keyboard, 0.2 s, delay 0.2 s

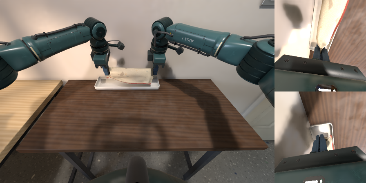R 90 304 499, 0 98 19, 1 19 -98, 2. L -152 304 496, -1 98 21, 0 21 -98, 4. Base. Head 0 41. Camera 391, 0 66 75, 100 0 0

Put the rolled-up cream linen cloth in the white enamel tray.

R> x2 L> w1 x4
